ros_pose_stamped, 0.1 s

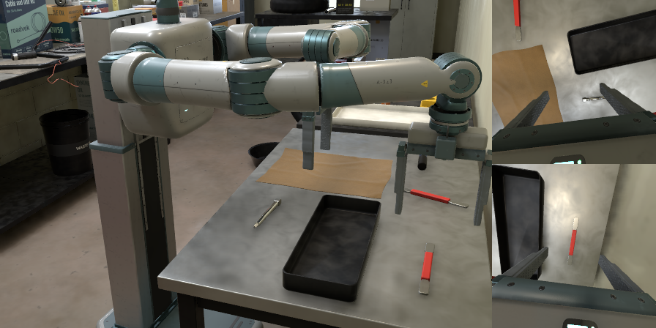R 808 -293 131, 0 0 -100, 100 5 0, 128. L 513 -98 138, 0 0 -100, 0 -100 0, 128. Base. Camera 848 -1226 584, -39 84 -37, 91 41 -2
right_pose: {position: {x: 0.8078, y: -0.2929, z: 0.1309}, orientation: {x: -0.690, y: -0.724, z: -0.002, w: 0.002}}
right_gripper: {position: 0.1280}
left_pose: {position: {x: 0.5130, y: -0.0980, z: 0.1383}, orientation: {x: -1.000, y: 0.000, z: 0.001, w: 0.001}}
left_gripper: {position: 0.1280}
base: {forward: 0.0000, left: 0.0000, turn_left: 0.000}

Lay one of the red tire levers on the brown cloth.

right_pose: {position: {x: 0.8074, y: -0.2927, z: 0.1288}, orientation: {x: -0.690, y: -0.724, z: -0.001, w: 0.000}}
left_pose: {position: {x: 0.5169, y: -0.0957, z: 0.1372}, orientation: {x: -1.000, y: 0.002, z: 0.001, w: 0.001}}
base: {forward: -0.0001, left: 0.0001, turn_left: -0.001}
